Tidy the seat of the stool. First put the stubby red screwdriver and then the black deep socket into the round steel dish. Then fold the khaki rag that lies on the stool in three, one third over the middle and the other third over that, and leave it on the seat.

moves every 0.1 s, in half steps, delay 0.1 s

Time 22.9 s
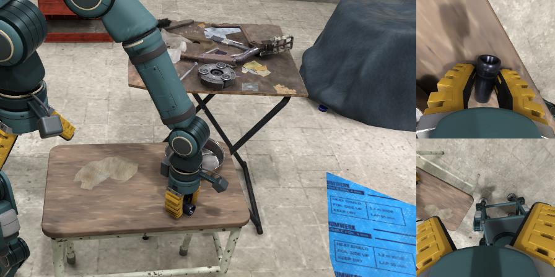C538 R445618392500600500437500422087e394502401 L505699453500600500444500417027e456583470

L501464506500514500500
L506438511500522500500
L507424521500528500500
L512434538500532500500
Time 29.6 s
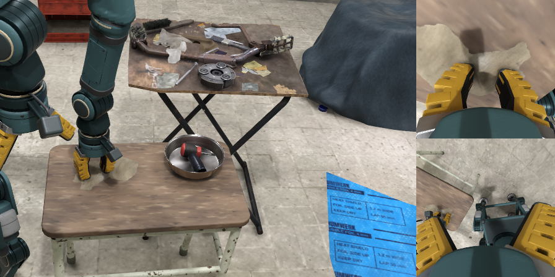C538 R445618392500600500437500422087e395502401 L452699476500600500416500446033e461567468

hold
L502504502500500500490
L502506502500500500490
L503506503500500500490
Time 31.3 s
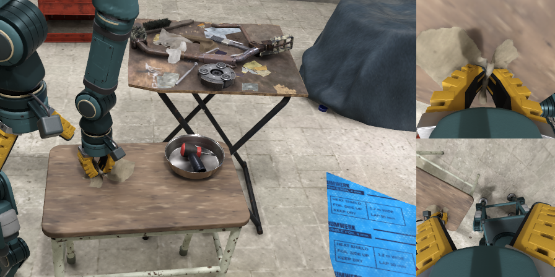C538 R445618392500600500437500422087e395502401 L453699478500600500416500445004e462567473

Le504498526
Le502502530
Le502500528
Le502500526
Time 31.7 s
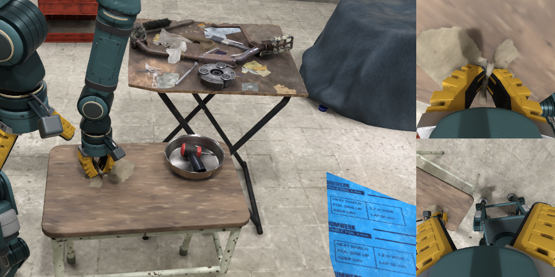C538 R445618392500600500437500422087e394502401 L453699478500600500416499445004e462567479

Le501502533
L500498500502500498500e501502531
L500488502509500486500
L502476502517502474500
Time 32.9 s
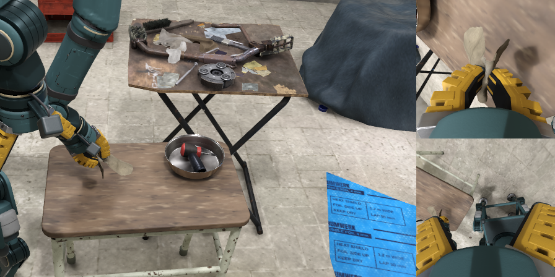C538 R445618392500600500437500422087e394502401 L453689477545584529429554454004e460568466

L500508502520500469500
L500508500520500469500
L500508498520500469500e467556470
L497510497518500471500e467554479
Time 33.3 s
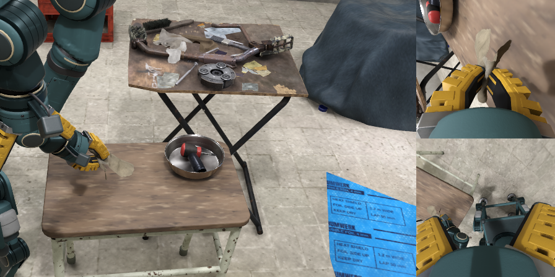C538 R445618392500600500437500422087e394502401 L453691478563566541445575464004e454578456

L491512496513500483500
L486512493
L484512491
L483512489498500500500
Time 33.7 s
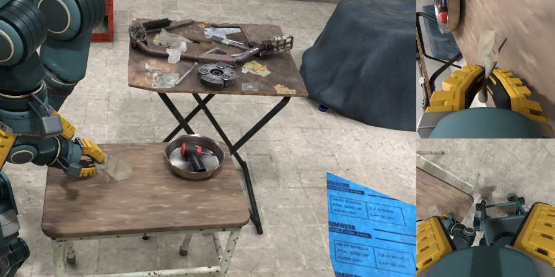C538 R445618392500600500437500422087e395502401 L451694476570556545453583470004e448588452

L483510487495500505500
L483508487492500510500
L485508489491500514500
L486508493489500517510
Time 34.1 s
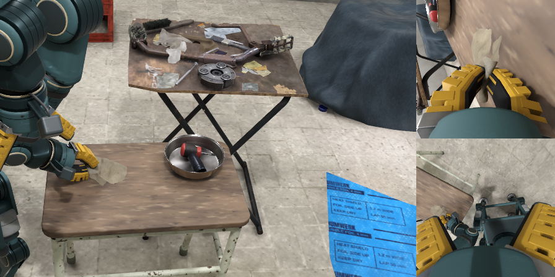C538 R445618392500600500437500422087e395502401 L448695474567561543449579467004e448588452

L490500494492500512500
L493494495497500505514
L498494498
hold
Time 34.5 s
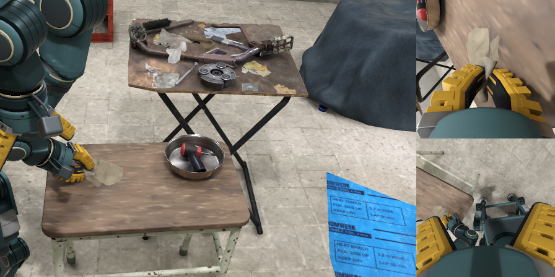C538 R445618392500600500437500422087e395502401 L446695473563567540444574464010e450585453

hold
hold
hold
L495496497493500514521
L491494496485500526500
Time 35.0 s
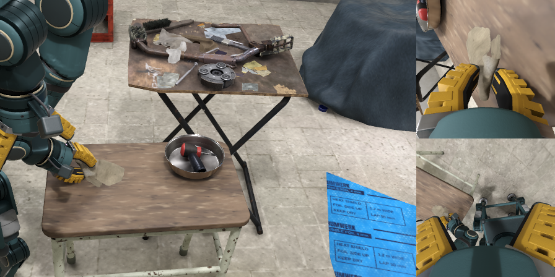C538 R445618392500600500437500422087e395502401 L446695473563567540444574464020e450585453

L486502493479500533500
L489506494480500531500e527468541
L493492495488500521500e521470530
L497476497
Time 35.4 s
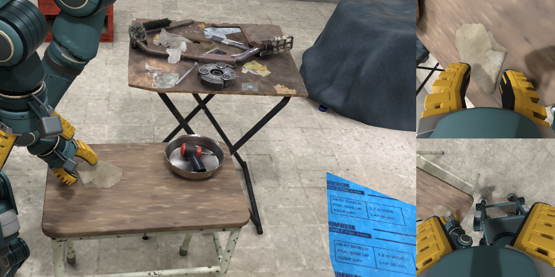C538 R445618392500600500437500423087e394502401 L444695472547583531431556455042e455577459

L504468501
L514468509
L519478512
L517488511
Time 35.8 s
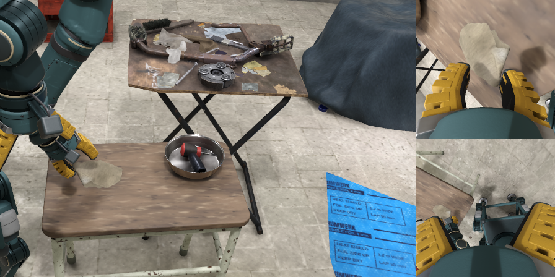C538 R445618392500600500437500422087e395502401 L445689472544585529429553454043e458571461

L510496506
hold
L502500502
hold
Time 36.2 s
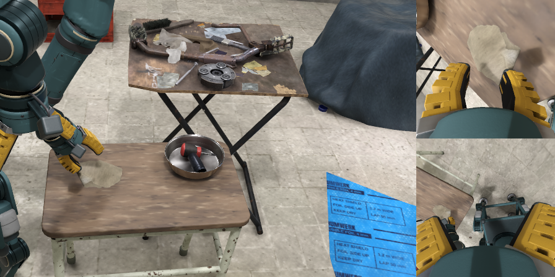C538 R445618392500600500437500422087e395502401 L447687474544585529429553454043e459568462

L500500500
hold
L497504507500500498500
L494512522501500496500
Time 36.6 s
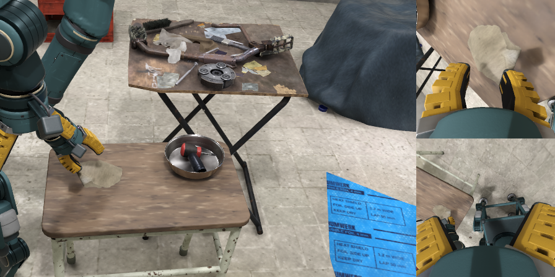C538 R445618392500600500437500422087e395502401 L447687474545585529429553454043e459568462

L495522524501500496500
L499528513501500496500
L498532502e491534506
L498532498
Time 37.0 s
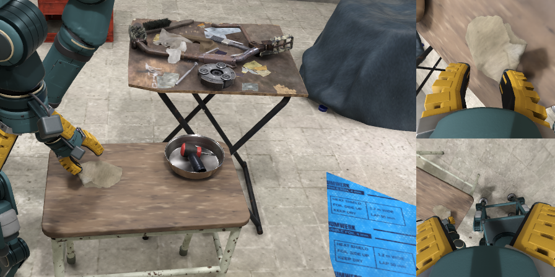C538 R445618392500600500437500422087e395502401 L446692477547583530431556455043e458574463

L500528500497500505500
L502516502493500514500
L504518501488500519500
L505518503488500519500
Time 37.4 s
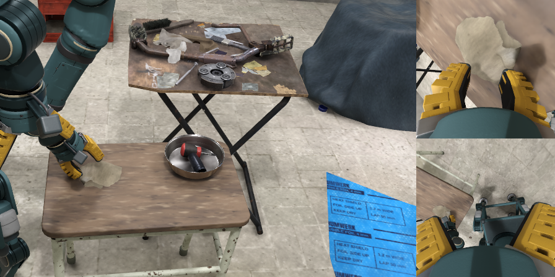C538 R445618392500600500437500422087e395502401 L446696477541587527427550453041e458576465

L505516503488500519500
L505516505486500519500
L507516505486498521500
L507516505486498521500
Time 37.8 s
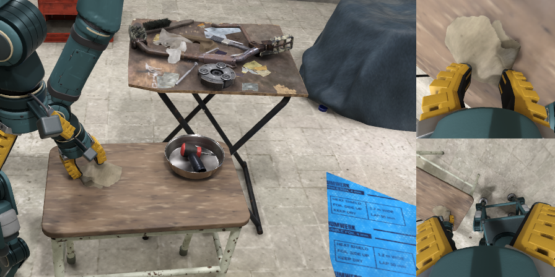C538 R445618392500600500437500422087e395502401 L447697478527595517421532448041e460571473

L505500503
L502470502505500493500e506476499
L507456484514502479500
L517464457518500471500
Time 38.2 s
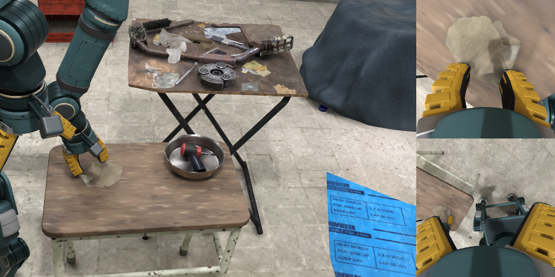C538 R445618392500600500437500422087e394502401 L448694478524596516420529447043e462567477

L521490456515500476500
L513514475510500488500
L503528495
L498532498
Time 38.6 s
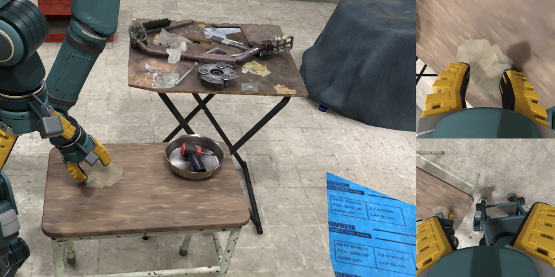C538 R445618392500600500437500422087e394502401 L451693471536590524425543451043e460568464

L498526498
L500512500
L502512502497500505500
L505514503490500512500
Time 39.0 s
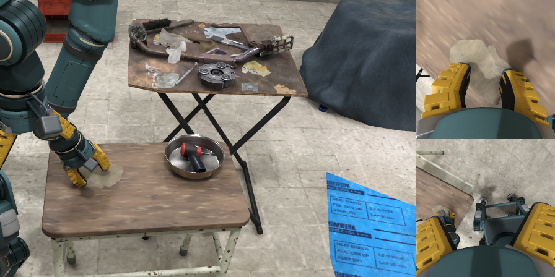C538 R445617392500600500437500422087e394502401 L451696471536590523424543451042e458572463

L505516503486500519500
L507516505484500522500e511496549
L507516505486500521500e509494543
L507516505486500521500e507498540
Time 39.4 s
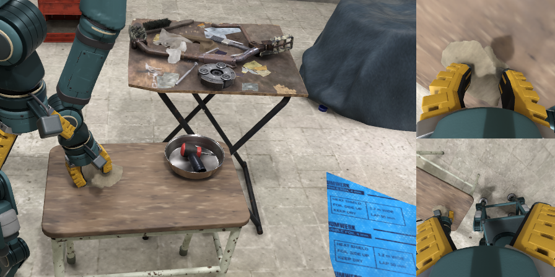C538 R445618392500600500437500423087e394502401 L452698472520597512419523447041e461569473

L505502503488500519500
L505474503491500514500
L504464507492500512490
L506476519492500512491
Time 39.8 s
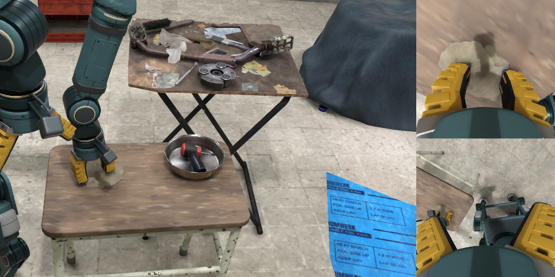C538 R445618392500600500437500422087e394502401 L452695472509599506417511446042e463565477

L507500525492500512500
L510516516492500510500
L508524507495500507500
L502528502
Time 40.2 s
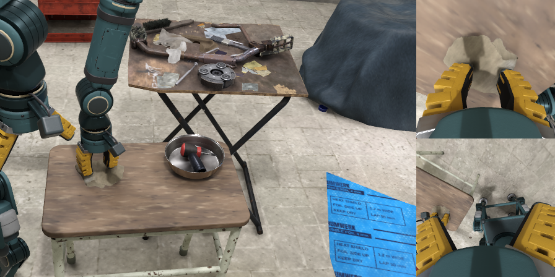C538 R445618392500600500437500422087e394502401 L454696476501600500416501445035e463563484

L500524500
hold
hold
L500504500
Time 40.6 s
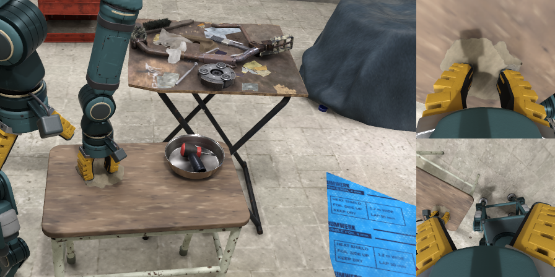C538 R445618392500600500437500422087e394502401 L454699476500600500416500445036e463566484

L500504500500500500500
hold
hold
L500492500
L500480500
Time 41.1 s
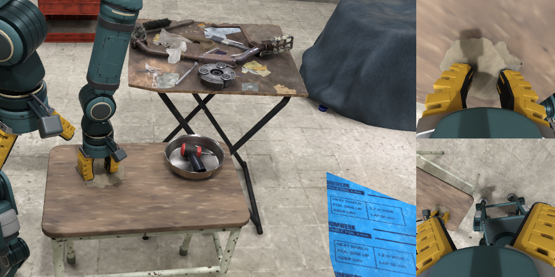C538 R445618392500600500437500422087e394502401 L454699476500600500416499445035e463566484

L502472500
L504470501
L505482505
L508496507
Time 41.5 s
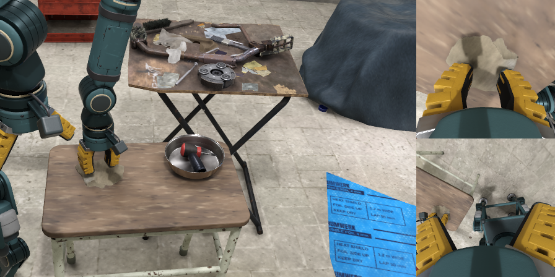C538 R445618392500600500437500422087e394502401 L455693476500600500416500445035e464561484

L505504505500502500500
hold
hold
L500512500
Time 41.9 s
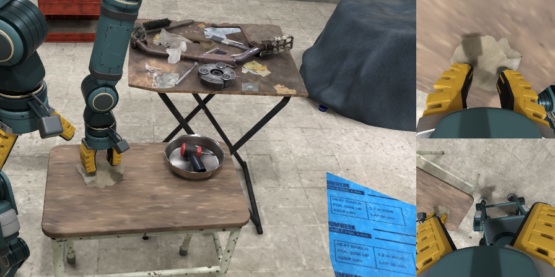C538 R445618392500600500437500422087e394502401 L456694477500600500416500446035e464561485

L500524500
L500528500
L500524500
L500516500
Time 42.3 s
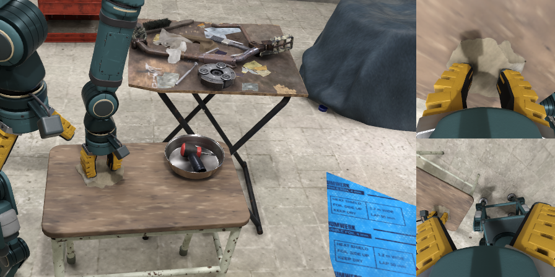C538 R445618392500600500437500422087e394502401 L456698477500600500416500446035e463565484

hold
hold
L502502502502498500490
L504502501502498500490
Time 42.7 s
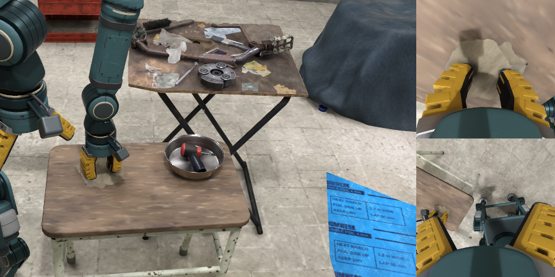C538 R445618392500600500437500422087e394502401 L456699477500600500416500446035e463566484

L504502501502500500490
L502502502
L502504502500500498490
L502504502500500498490
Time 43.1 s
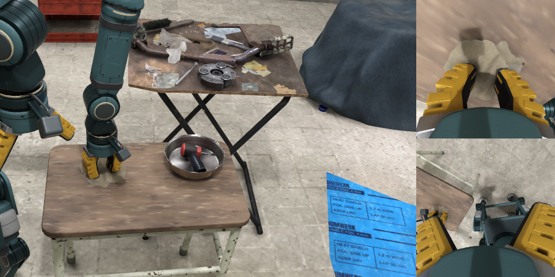C538 R445618392500600500437500422087e394502401 L456699477500600501416500446023e463566483

L502504502500500500490
L502502502500500500490
L502502502500500500493
L502502502500500500494
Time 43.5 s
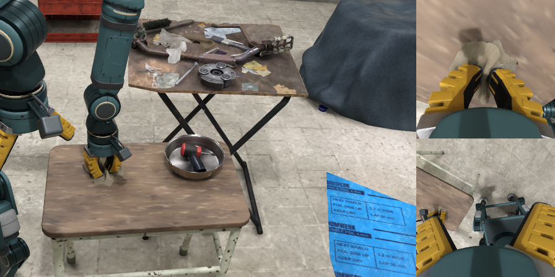C538 R445618392500600500437500422087e394502401 L457699478500600500416500446008e463566484

L502500502
L502498502
hold
hold
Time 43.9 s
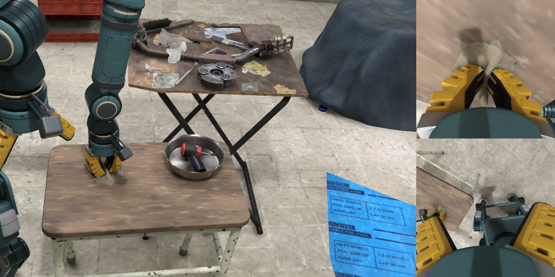C538 R445618392500600500437500422087e394502401 L457699478500600500416500446005e463566484

hold
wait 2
L502490500508500488500
L502480500517500474500
L500470498520500469500
